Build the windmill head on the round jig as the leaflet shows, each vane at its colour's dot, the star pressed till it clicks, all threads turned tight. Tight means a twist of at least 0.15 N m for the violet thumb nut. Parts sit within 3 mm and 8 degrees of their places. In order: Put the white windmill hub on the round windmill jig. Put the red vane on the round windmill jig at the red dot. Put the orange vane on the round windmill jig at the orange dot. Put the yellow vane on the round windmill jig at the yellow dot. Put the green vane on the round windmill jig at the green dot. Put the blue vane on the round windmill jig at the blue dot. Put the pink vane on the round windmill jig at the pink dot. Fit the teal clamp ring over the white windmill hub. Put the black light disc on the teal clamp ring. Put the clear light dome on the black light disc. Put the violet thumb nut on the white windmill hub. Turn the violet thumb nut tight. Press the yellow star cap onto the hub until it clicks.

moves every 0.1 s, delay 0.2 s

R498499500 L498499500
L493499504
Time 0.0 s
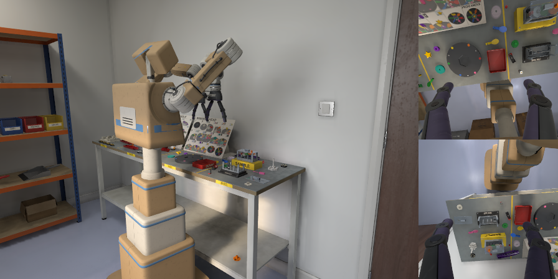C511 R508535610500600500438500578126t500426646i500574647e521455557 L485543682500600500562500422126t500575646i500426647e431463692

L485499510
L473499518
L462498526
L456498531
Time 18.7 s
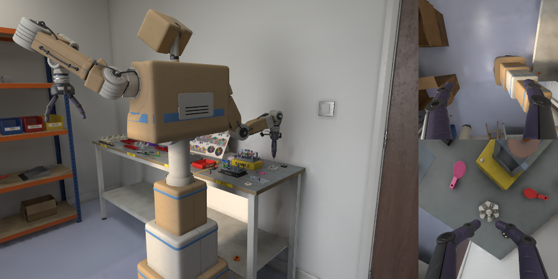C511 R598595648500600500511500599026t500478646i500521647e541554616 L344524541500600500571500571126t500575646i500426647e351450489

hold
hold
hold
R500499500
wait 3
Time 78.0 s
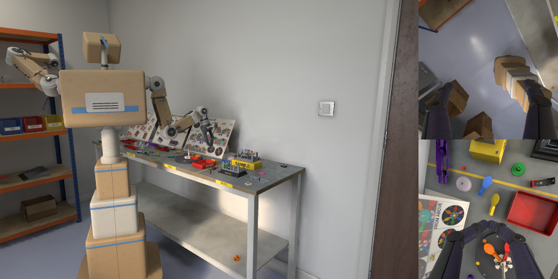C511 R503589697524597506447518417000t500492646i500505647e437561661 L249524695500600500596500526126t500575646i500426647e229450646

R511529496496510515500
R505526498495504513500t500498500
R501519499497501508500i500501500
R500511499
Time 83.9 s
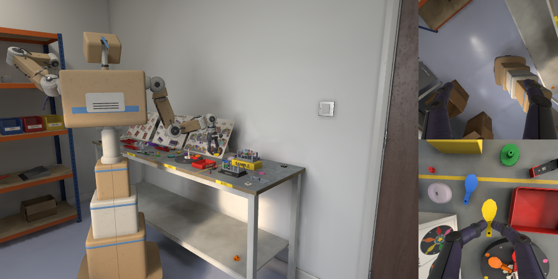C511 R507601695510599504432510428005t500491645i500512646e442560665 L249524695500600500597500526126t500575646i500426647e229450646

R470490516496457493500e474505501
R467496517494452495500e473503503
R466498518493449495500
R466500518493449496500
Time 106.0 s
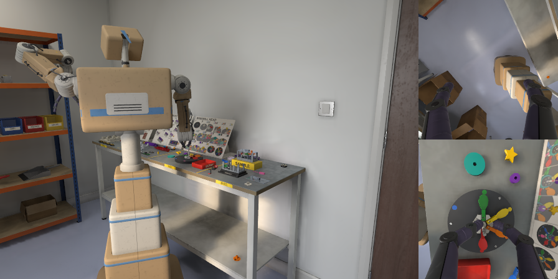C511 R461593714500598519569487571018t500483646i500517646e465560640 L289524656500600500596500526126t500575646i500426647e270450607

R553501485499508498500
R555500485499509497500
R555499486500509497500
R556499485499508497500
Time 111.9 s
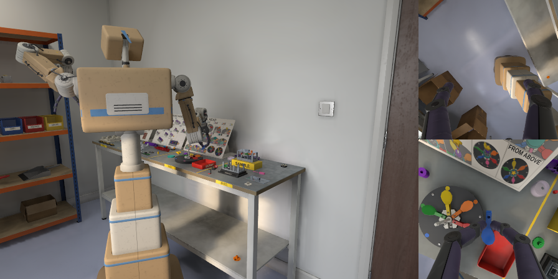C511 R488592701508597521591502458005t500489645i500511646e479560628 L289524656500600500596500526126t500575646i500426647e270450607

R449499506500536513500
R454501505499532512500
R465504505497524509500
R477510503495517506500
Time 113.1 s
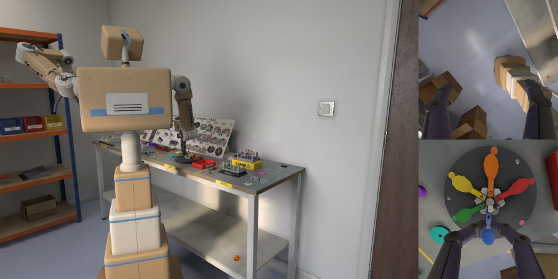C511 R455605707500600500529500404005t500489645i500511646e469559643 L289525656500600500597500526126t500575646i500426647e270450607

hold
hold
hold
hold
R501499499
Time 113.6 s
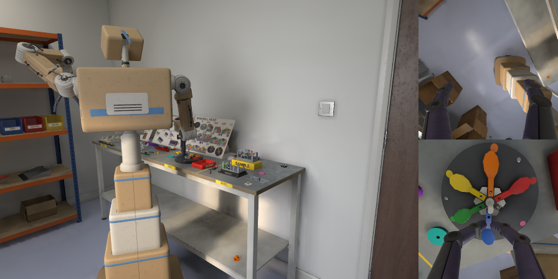C511 R455606707500600500530500404005t500489645i500511646e469559643 L289524656500600500596500526126t500575646i500426647e270450607

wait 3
R501500499
R502500500
R503501500
hold
R502502499
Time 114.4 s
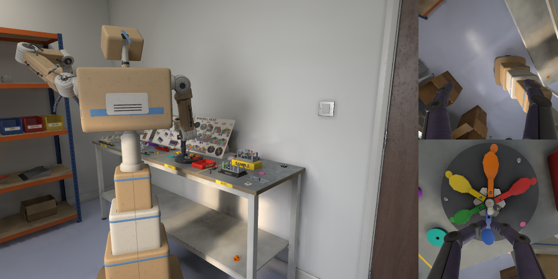C511 R455607707500600500529500404005t500489645i500511646e468559643 L289524656500600500596500526126t500575646i500426647e270450607

R501503499
R501504499
R500504499
R500504499
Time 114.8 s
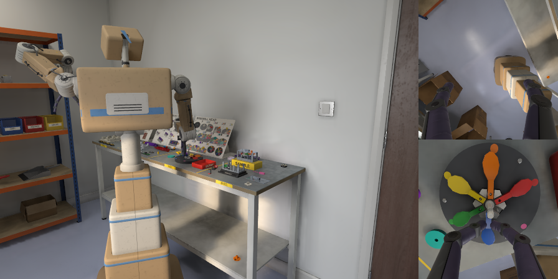C511 R455608707500600500530500404005t500489645i500511646e468559643 L289524656500600500596500526126t500575646i500426647e270450607

R501503499
R501503499
R501503499
R501502499
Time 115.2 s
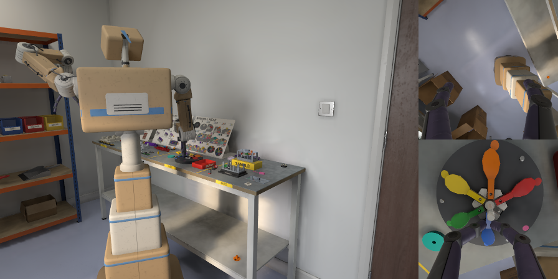C511 R455610707500600500530500404005t500489645i500511646e467559643 L289524656500600500596500526126t500575646i500426647e270450607

R501501499
hold
R501501499
hold
R501499499
hold
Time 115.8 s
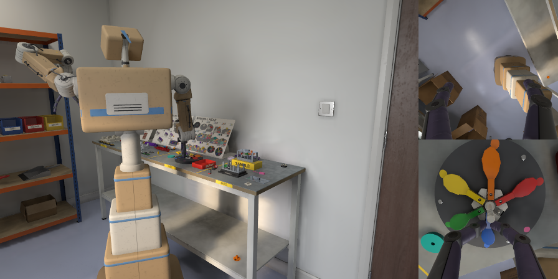C511 R455611707500600500529500404005t500490645i500511646e466559642 L289524656500600500596500526126t500575646i500426647e270450607

hold
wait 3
Rt500508496i500489495
Rt500503499i500496499
Rt500499500i500501500
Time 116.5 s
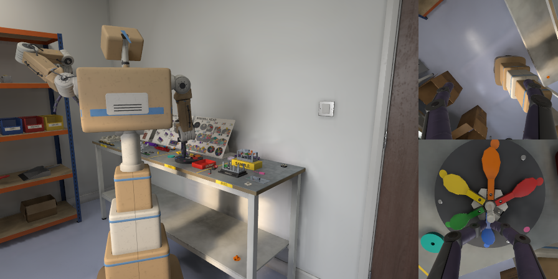C511 R455611707500600500530500404005t500489645i500511646e467559642 L289524656500600500597500526126t500575646i500426647e270450607

Rt500497500i500503500
Rt500496500i500504500
Ri500503500
hold
Rt500498500
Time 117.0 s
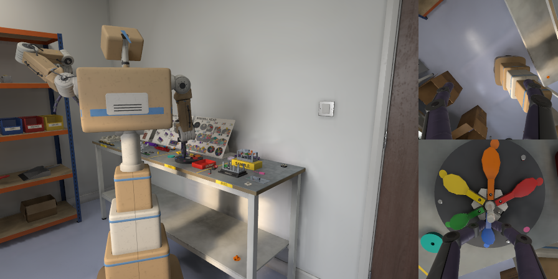C511 R456611707500600500530500404010t500487645i500513646e467559642 L289524656500600500596500526126t500575646i500426647e270450607

hold
R501497499
R501493499
R501484499504500501500
R501475499508500501500
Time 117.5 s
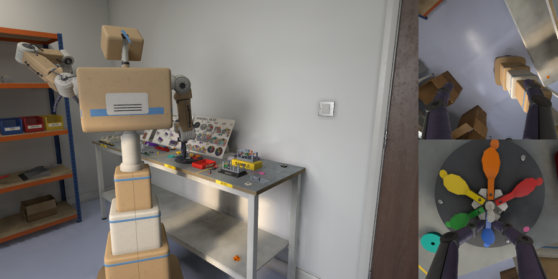C511 R456611707500600500530500404014t500484645i500515646e467559642 L289524656500600500596500526126t500575646i500426647e270450607

R503466496512499501500t500499500i500501500
R507461495514497501500t500498501i500502501
R516465492513492499500
R526474489509487496500
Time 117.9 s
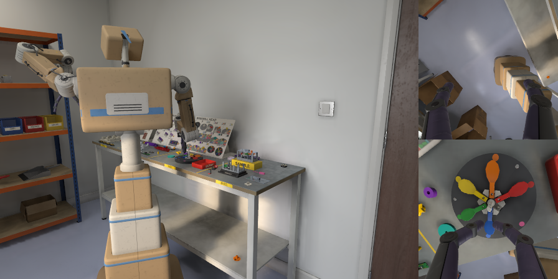C511 R456600706500599513530512406015t500484645i500516646e472560639 L289524656500600500597500526126t500575646i500426647e270450607

R537487485504482493500i500501500
R546496482501478491500
R552501481498476490500
R554502480496476489500
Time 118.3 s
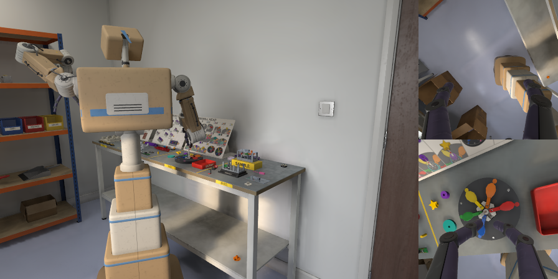C511 R468591702502597524550520416019t500482646i500517647e481560631 L289524656500600500596500526126t500575646i500426647e270450607

R555501479496476489500
R554499479496477490500
R552499476496478490500
R550499473495478490500
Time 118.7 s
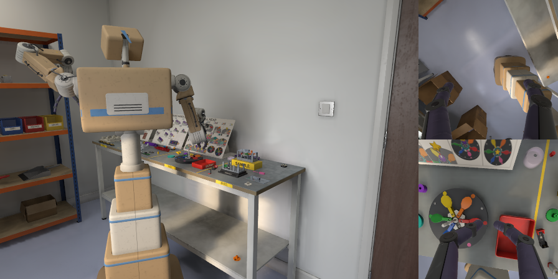C511 R490592693508597521578508438019t500482646i500518647e483560621 L289524656500600500596500526126t500575646i500426647e270450607

R548499469495478490500
R547499465494477489500
R544499462494478490500
R543499459492477491500
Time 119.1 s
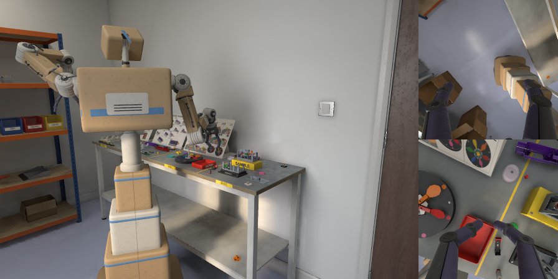C511 R508591683513597519592495462019t500482646i500518647e482560615 L290524656500600500596500526126t500575646i500426647e270450607

R541500457491476492500
R539500457490475492500
R539499458490475494500
R541499459489475496500
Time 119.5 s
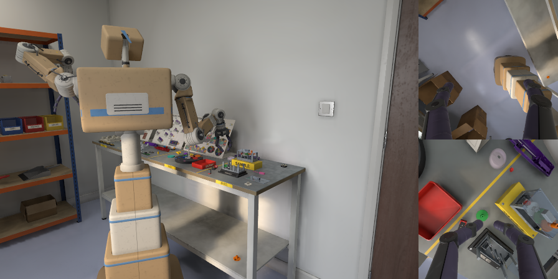C511 R527591664519597514598480499019t500482646i500518647e479560609 L290524656500600500596500526126t500575646i500426647e270450607

R544500463489475497500
R548500465489475497500
R550499467490475499500
R550499468490475502500
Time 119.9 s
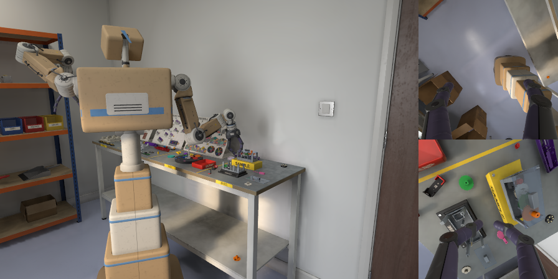C511 R544591648521598508590478537019t500482646i500518647e480560611 L290524656500600500597500526126t500575646i500426647e270450607

R548500470491476505500
R546502470493476506500
R538509475495480506500
R529517481497485506500
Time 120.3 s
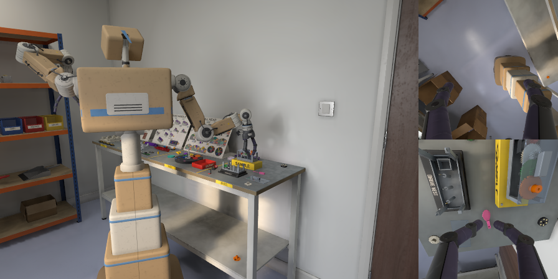C511 R564591635514599502572488568019t500482646i500518647e493556619 L290524656500600500597500526126t500575646i500426647e270450607

R518524489498490507500
R509527494498495508500
R503523498499498505500
R500516499
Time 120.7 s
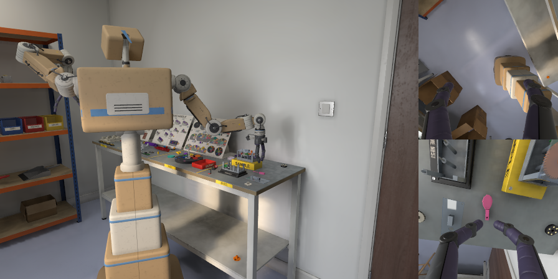C511 R574599628503600501558497582019t500482646i500518647e505549623 L290524656500600500597500526126t500575646i500426647e270450607

R499507499
R499502499
hold
hold
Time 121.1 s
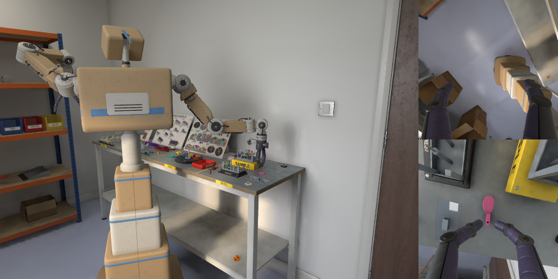C511 R574605628500600500557500582019t500482646i500518647e507547625 L290524656500600500597500526126t500575646i500426647e270450607

hold
hold
R499498499
R498498498
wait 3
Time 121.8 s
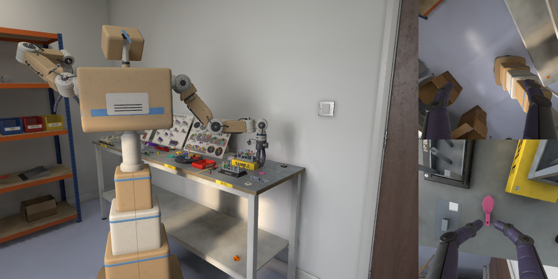C511 R574605628500600500557500582019t500482646i500518647e507547625 L290524656500600500596500526126t500575646i500426647e270450607

R500500499
R499503499500501500500
R499507499
R498511499
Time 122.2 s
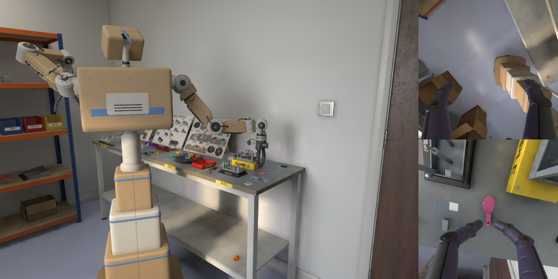C511 R574606628500600500557500582019t500482646i500518647e507547625 L290524656500600500597500526126t500575646i500426647e270450607

R499514499
R499515499
R500513499
R500510499
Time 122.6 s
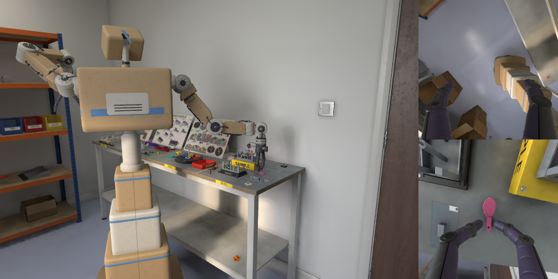C511 R574611628500600500558500582019t500482646i500518647e507547626 L290524656500600500597500526126t500575646i500426647e270450607

R499505499
R499502499
hold
hold
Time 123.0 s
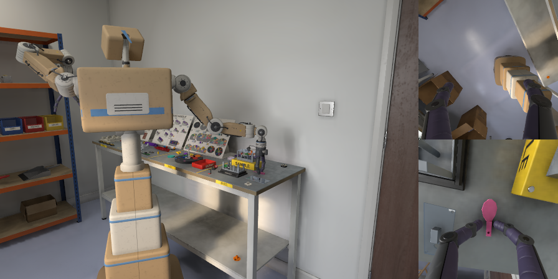C511 R574615628500600500558500582019t500482646i500518647e507547626 L290524656500600500596500526126t500575646i500426647e270450607

Rt500506500i500495500
hold
Rt500506500i500495500
Rt500506500i500494500
Rt500506500i500494500
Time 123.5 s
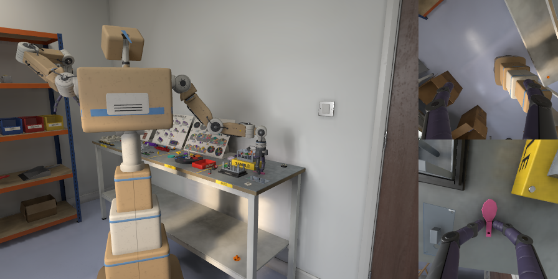C511 R574615628500600500558500582012t500486646i500515647e507547626 L290524656500600500596500526126t500575646i500426647e270450607

Rt500503499i500496499
Rt500506496i500490495
Rt500509494i500484492
Rt500511495i500483492
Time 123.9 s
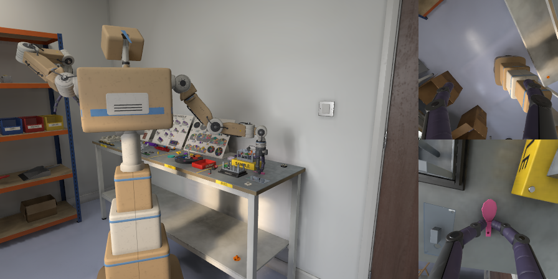C511 R574615628500600500558500582007t500490647i500513648e507547626 L290524656500600500596500526126t500575646i500426647e270450607

Rt500511495
hold
hold
R500496499
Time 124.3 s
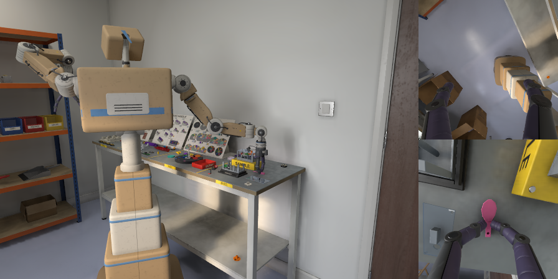C511 R574615628500600500558500582005t500490646i500511646e507547626 L290524656500600500596500526126t500575646i500426647e270450607

R500492499
R500483499
R499474499
R498462499500500495500
R495456500501499491500
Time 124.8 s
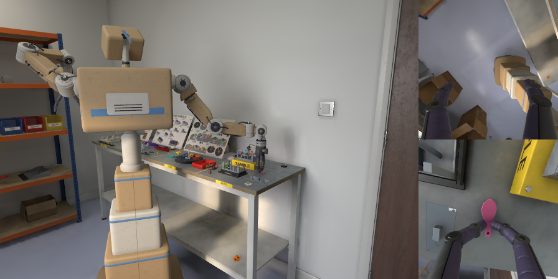C511 R574612628500600500558500582005t500490646i500511646e507547626 L290524656500600500596500526126t500575646i500426647e270450607

R488459505501495491500
R481466510500491492500
R470479517500486493500
R460489523500481494500
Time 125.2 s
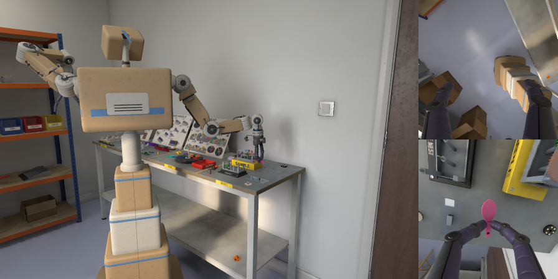C511 R572596629511599501555494583005t500490646i500511646e501552622 L290524656500600500596500526126t500575646i500426647e270450607

R453495527499477494500e459517493
R452498528499476495500
R451500529499476497500
R452501531499475498500
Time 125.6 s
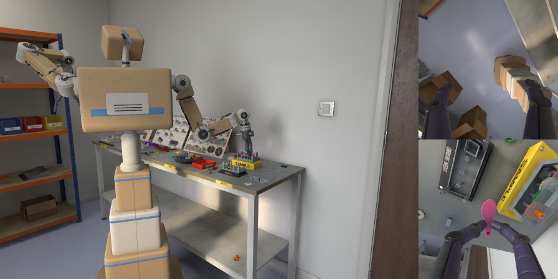C511 R558590638520598503532490594005t500490646i500511646e486559620 L290524656500600500596500526126t500575646i500426647e270450607

R455501534499475499500
R457501537499474499500
R461500540499474500500
R462500543500474501500
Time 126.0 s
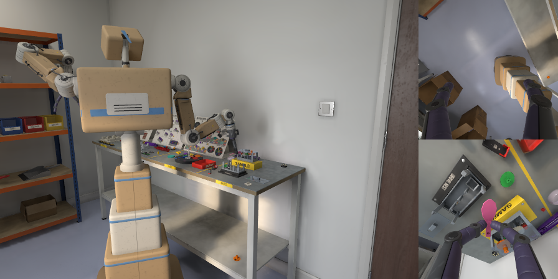C511 R539591652523597508498492600005t500490646i500511646e472562617 L290524656500600500596500526126t500575646i500426647e270450607

R462500543500475501500
R461501542500476501500
R459500539501477500500
R457500537501477501500
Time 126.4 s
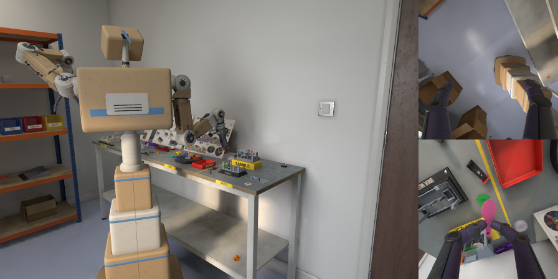C511 R525591667520597514467494594005t500490646i500511646e467563619 L289524656500600500596500526126t500575646i500426647e270450607

R455500533500478502500
R453500530499478502500
R450500526500478501500
R448500523500478501500
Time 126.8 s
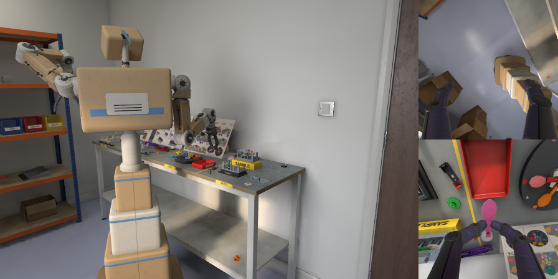C511 R505591685514597519436494577005t500490646i500511646e464563622 L289524656500600500596500526126t500575646i500426647e270450607

R446499519500477501500
R446500515500476501500
R448500511501477501500
R453501508500479501500
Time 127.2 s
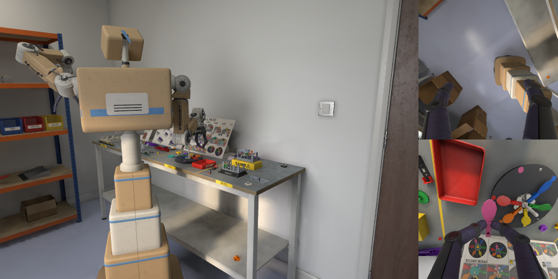C511 R484591695507598521416495554005t500490646i500511646e460563625 L289524656500600500596500526126t500575646i500426647e270450607

R464505505499483500500
R476510504496488500500
R488517502493494501500
R496522502490498501500
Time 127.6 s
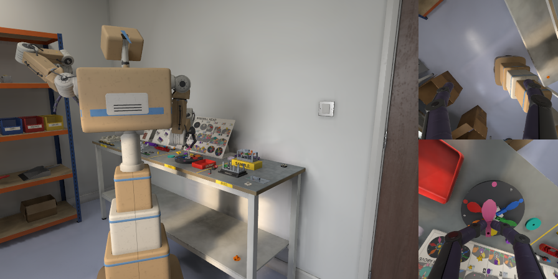C511 R465593699502598521404496527005t500490646i500511646e457562625 L289525656500600500596500526126t500575646i500426647e270450607

R500524501487500501500
R501521501487500500500
R501515500492500500500
R501509499497500500500
